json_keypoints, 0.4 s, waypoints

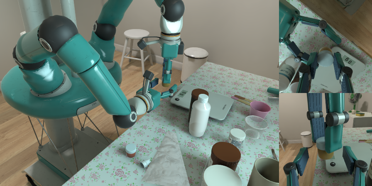R 492 48 115, 0 100 0, 100 0 0, 66. L 492 52 150, 0 0 -100, -57 82 0, 31. Camera 841 -608 543, -49 69 -53, 81 58 2
{"right": {"points": [491.6, -71.8, 115.4, 448.5, 48.3, 115.6, 535.0, 48.2, 115.4]}, "left": {"points": [492.7, 52.2, 269.6, 477.5, 73.2, 149.6, 506.9, 31.1, 149.5]}}

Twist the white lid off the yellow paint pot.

{"right": {"points": [491.7, -83.9, 115.1, 446.6, 36.1, 115.3, 537.1, 36.0, 115.1]}, "left": {"points": [492.9, 45.0, 267.1, 488.0, 54.2, 147.2, 496.7, 35.7, 147.1]}}
